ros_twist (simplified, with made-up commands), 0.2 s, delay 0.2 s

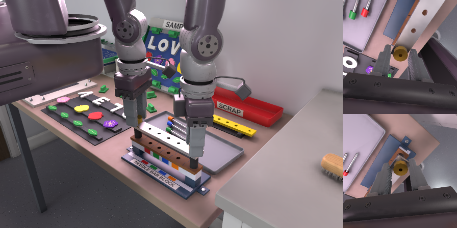R 253 -307 894, 0 0 -100, -69 -72 0, 36. L 252 -124 893, 0 -1 -100, -95 -32 0, 36. Base. Camera -152 -597 1239, 66 58 -48, 66 -75 1

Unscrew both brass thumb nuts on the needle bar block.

right_twist: {linear: {x: 0.000, y: 0.003, z: -0.001}, angular: {x: 0.00, y: 0.00, z: -2.17}}
right_gripper: {position: 0.036}
left_twist: {linear: {x: 0.002, y: 0.000, z: 0.001}, angular: {x: 0.00, y: 0.00, z: -2.13}}
left_gripper: {position: 0.036}
cmd_vel: {linear: {x: 0.000, y: 0.000}, angular: {z: 0.00}}
